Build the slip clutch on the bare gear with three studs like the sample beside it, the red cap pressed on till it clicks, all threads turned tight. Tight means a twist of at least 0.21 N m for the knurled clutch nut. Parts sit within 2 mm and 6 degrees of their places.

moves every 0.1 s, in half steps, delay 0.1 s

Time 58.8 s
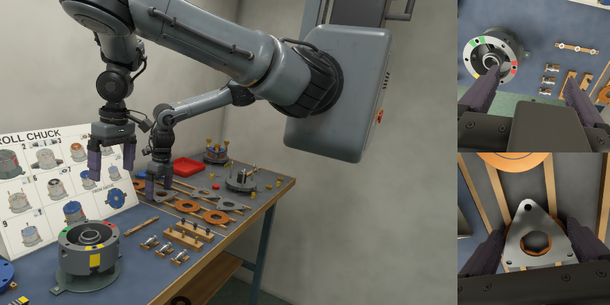C516 R452632521500600500546500589091e515529538 L439582436500600500547500588094e457488369

hold
hold
R505486503
R516472510
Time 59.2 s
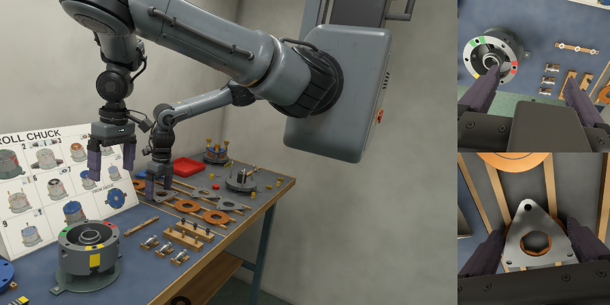C516 R452632521500600500546500589091e515529538 L439582435500600500547500588094e457488369

R540462529
R566460544
R579462551
R583464550
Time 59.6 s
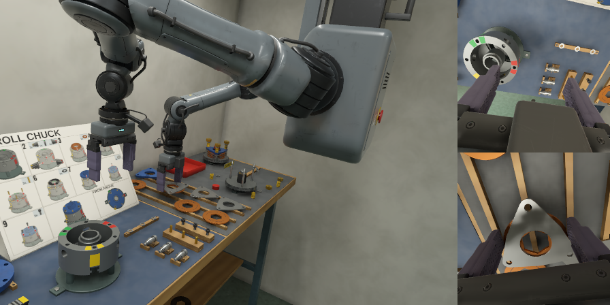C516 R463624528499600500546500589091e522524552 L439582436500600500547500588094e457488369

R583462550
R583462553e571468573
R583464553e576468567
R582464551e578474560
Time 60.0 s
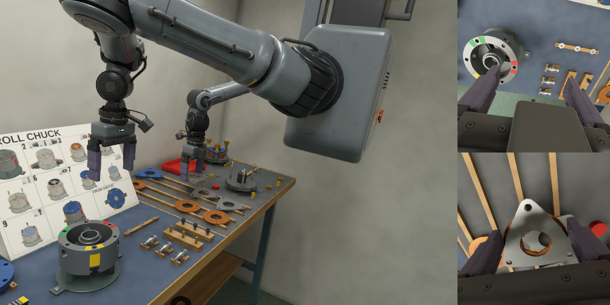C516 R481617540499600500546500589091e537518571 L439582435500600500547500588094e457488369

R583464550e580474553
R582464551e587474548
R580464553e590476542
R583464553e595480536
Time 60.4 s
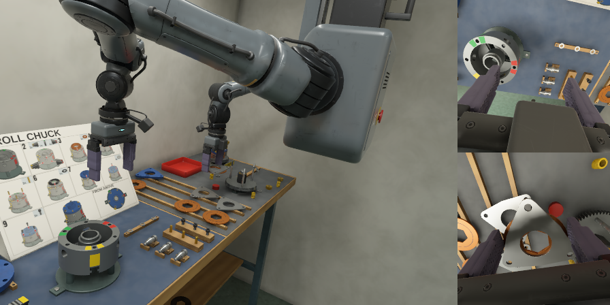C516 R500609551499600500546500589091e556512583 L438582435500600500547500588094e457488369

R583462553e600482529
R580466553e600484523
R581476550e601490518
R574486545e591496510
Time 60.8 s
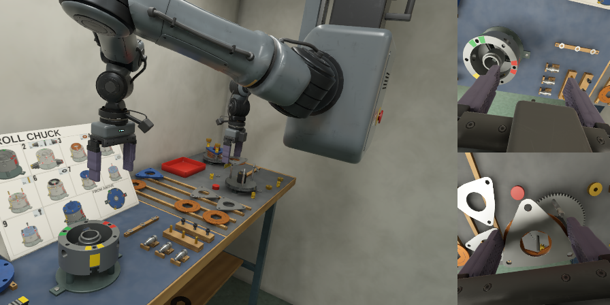C516 R518602563499600500546500589091e578508590 L439582435500600500547500588094e457488369

R548510530e556506505
R519526513500500500500e520510502
R503520503
R500506500
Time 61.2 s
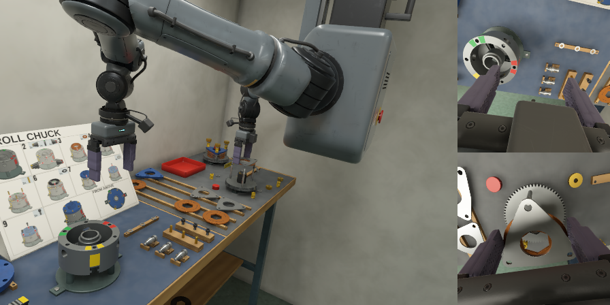C516 R527605568499600500546500589091e591509591 L439582435500600500547500588094e457488369

hold
R498498501
R498500501
R500506500
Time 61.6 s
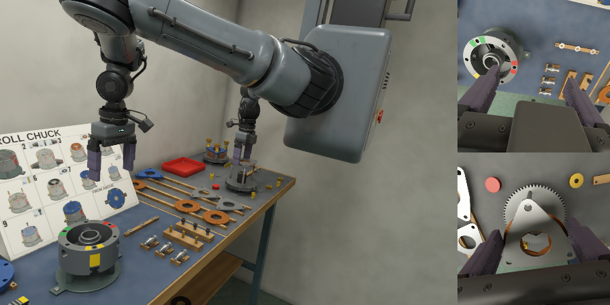C516 R527605568499600500546500589091e591509591 L439582435500600500547500588094e457488369

R500516500
R500520500
R500522500
R500532500
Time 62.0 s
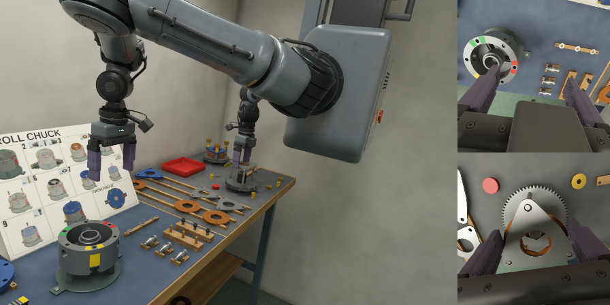C516 R527609568500600500546500589091e590511591 L439582435500600500547500588094e457488369

R500542500
R500534500
R500522500
R501528502
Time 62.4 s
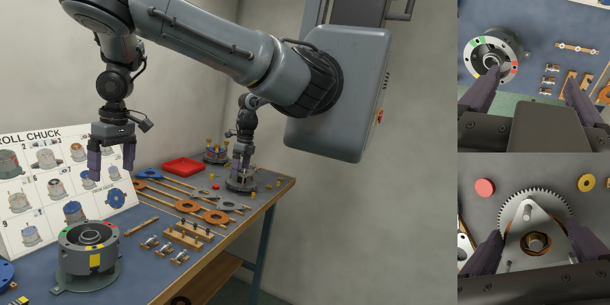C516 R526617568500600500546500589091e588514591 L439582435500600500547500588094e457488369

R500542500
R500540500
R500528500
R500514500
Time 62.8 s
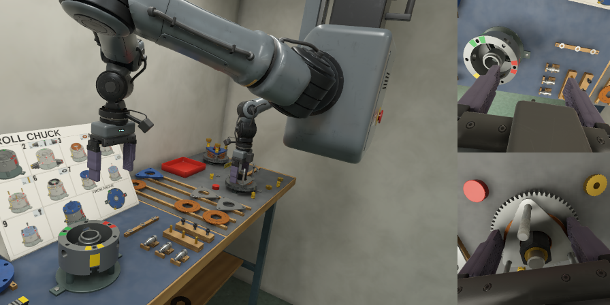C516 R526625568500600500546500589091e586517591 L439582435500600500547500588094e457488369

R500502500
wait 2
R500502500500500500510
hold
R500490500e501488502
R500472500
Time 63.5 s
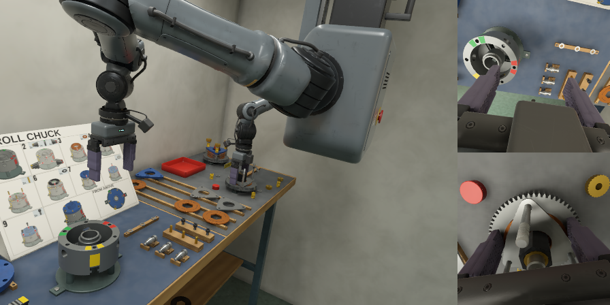C516 R527626568500600500546500589092e585518591 L439582435500600500547500588094e457488369

R498444491
R496416477
R495412450500502500500
R493428420499506498500
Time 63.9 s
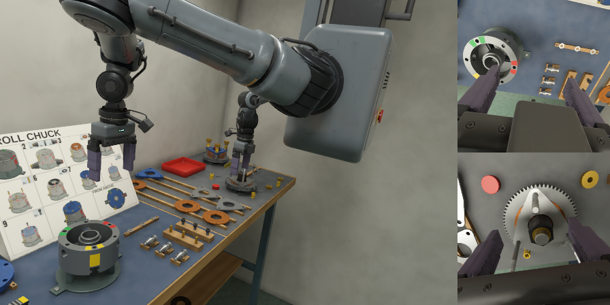C516 R526612564499600500547500589094e587513591 L439582436500600500547500588094e457488369

R488452395499508498460e437476493 Le500502500
R486478384500508500460e410470486
R488508385500508500460e394488476
R490538394499506498500 L500500500
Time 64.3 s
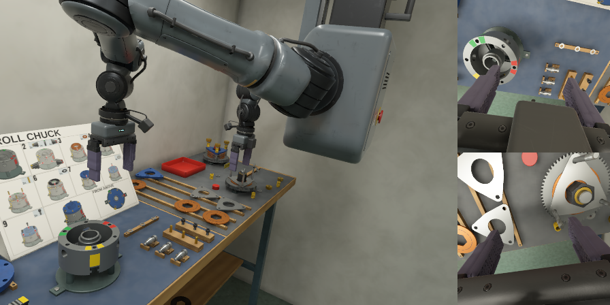C516 R523603541499600500551500586094e575507590 L439582436500600500547500588094e457488369

R491566414499506498500
R495590447
R498590476
R499568493498500501460
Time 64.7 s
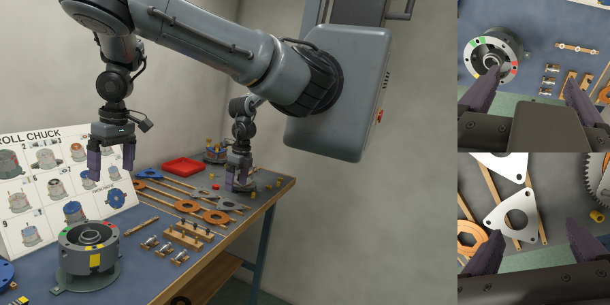C516 R522619525501600500554499584080e555516583 L438582435500600500547500588094e457488369

R500540500500500503461
R500516503501500502500
hold
hold
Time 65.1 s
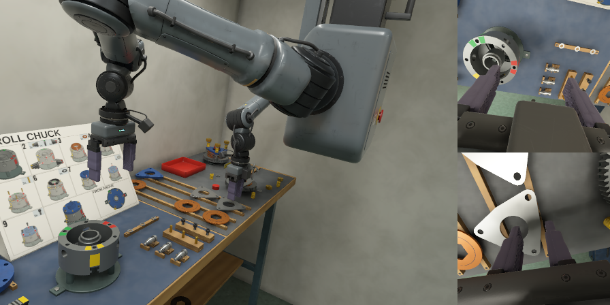C516 R522627525500600500554500584034e554523581 L439582436500600500547500588094e457488369

hold
R500512500
R499524498
R500526497
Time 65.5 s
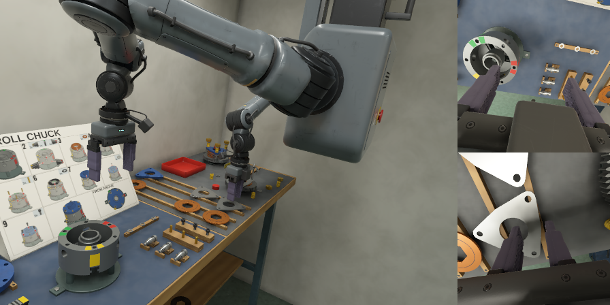C516 R522629525500600500554500584034e554523581 L439582436500600500547500588094e457488369

R502520499500500500483
R500510500
hold
hold
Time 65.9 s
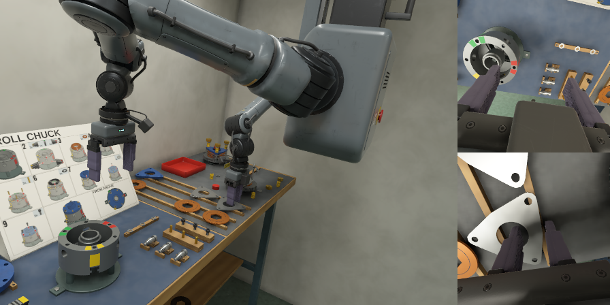C516 R522632525500600500554500584034e554526581 L439582436500600500547500588094e457488369

hold
hold
R500498500
R497488497499496498500
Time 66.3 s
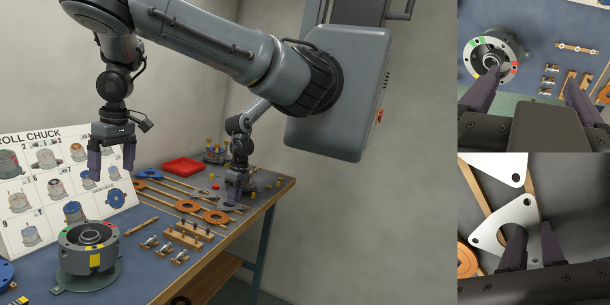C516 R522632525500600500554500584023e554526580 L439582436500600500547500588094e457488369

R493476488499490498490
R477476467500474500500
R467480444500456500500
R458482431498446501500
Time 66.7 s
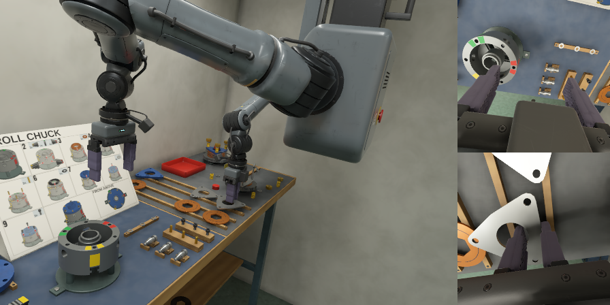C516 R519628520501600500541500591023e550524579 L439582436500600500547500588094e457488369

R455482428498444501500
R458484431500446500500
R462488435500450500500
R473498455498464501500
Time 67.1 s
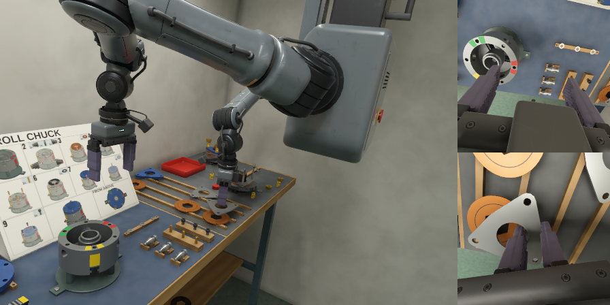C516 R510625504501600500501500600023e534523567 L438582435500600500547500588094e457488369

R484506474498480501500
R494506489
R499502496500498500500
hold
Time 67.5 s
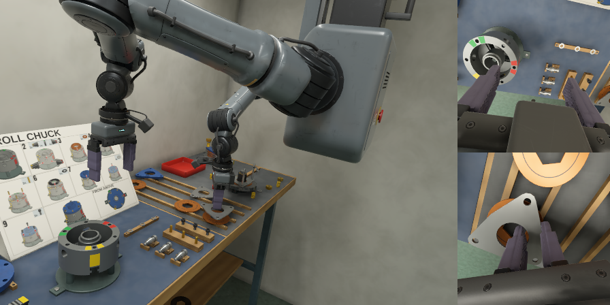C516 R506626499500600500487500599023e529524561 L439582436500600500547500588094e457488369

hold
R498512501500502500500
R498526501500504500500
R500526500
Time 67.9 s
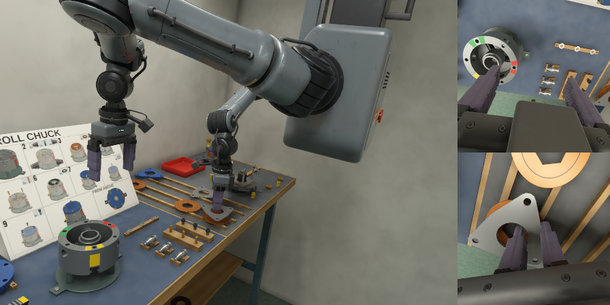C516 R506628499500600500488500599023e528525561 L439582436500600500547500588094e457488369

R500518500
R500508500
hold
hold
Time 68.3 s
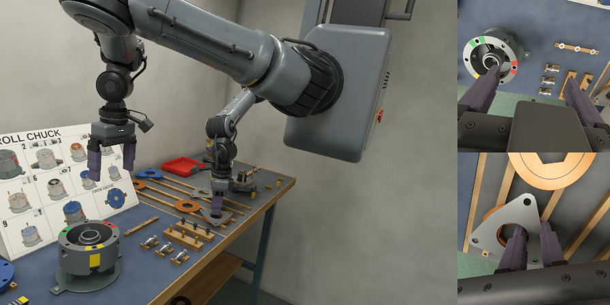C516 R506631499500600500488500599023e529527560 L439582436500600500547500588094e457488369

R501500502500500500510
R501500502500500500508
hold
R500500500
R500498500
R502488496500494500500
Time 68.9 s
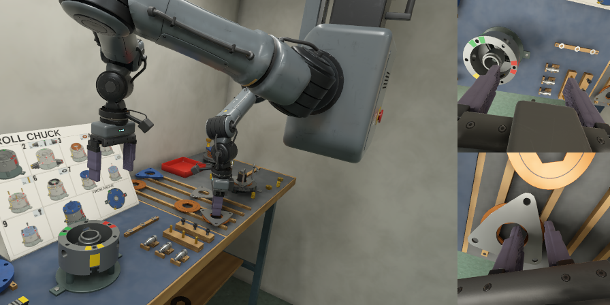C516 R507631499500600500488500599031e529527560 L439582436500600500547500588094e457488369

R506478492500482500500
R513480484500460500500
R519488476500444500540
R518494477499448498540
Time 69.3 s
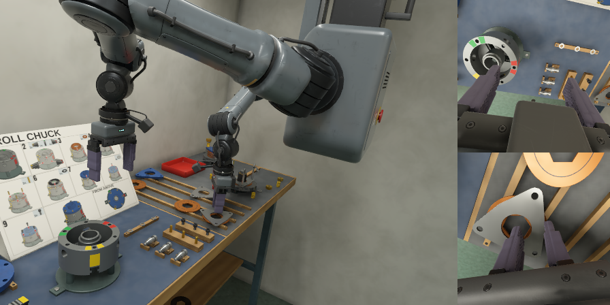C516 R508628498500600500473500596031e528525560 L438582436500600500547500588094e457488369

R511496485500464500540
R505498493500482500540e492490494
R502500496500494500540
R500500500500500500530
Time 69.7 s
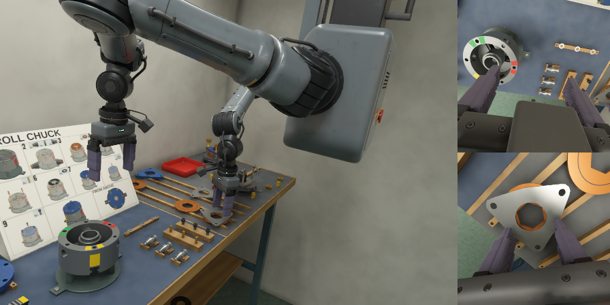C516 R511627494500600500447500585064e525523557 L439582436500600500547500588094e457488369

hold
hold
hold
R500512500
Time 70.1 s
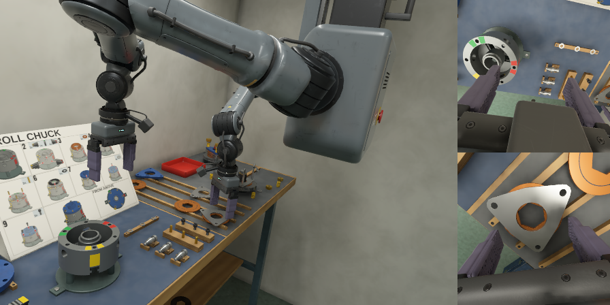C516 R511627494500600500447500585094e525523557 L439582436500600500547500588094e457488369

R501524502
R503526500
R502520499
R500512500
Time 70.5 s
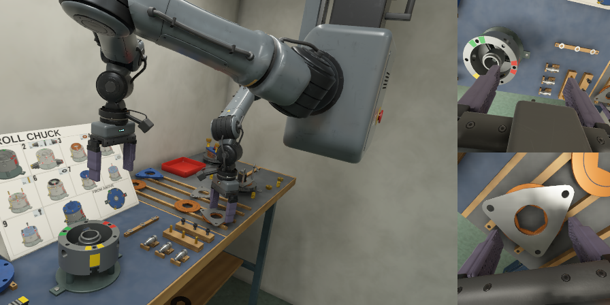C516 R511631494500600500447500585094e525525557 L439582436500600500547500588094e457488369

hold
hold
R500500500500500500489
hold
hold
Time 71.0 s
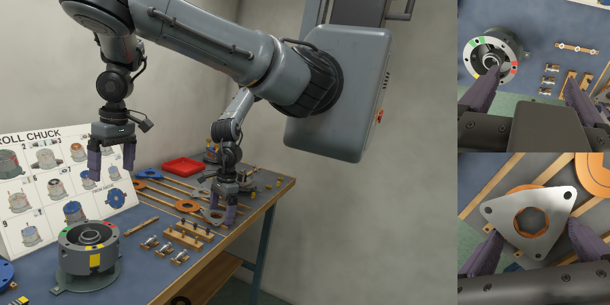C516 R511632494500600500447500585094e525526557 L439582436500600500547500588094e457488369

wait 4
R500500500500500500490
hold
hold
R500478500
R501452502
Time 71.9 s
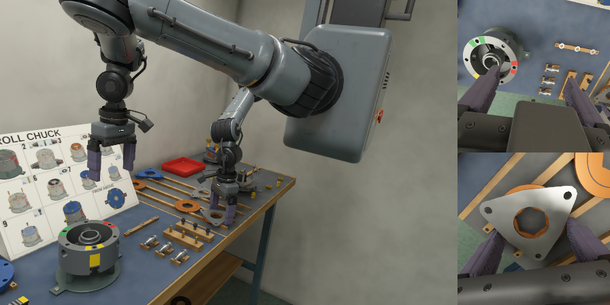C516 R511632494500600500447500585090e525526557 L439582436500600500547500588094e457488369

R502422512
R506406526
R515422558
R526450588
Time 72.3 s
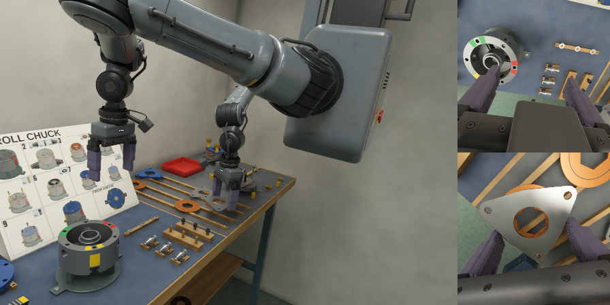C516 R512617497500600500447500585090e527517561 L438582435500600500547500588094e457488369

R532466604e589462579
R533472608e600462573
R531476607
R533476605
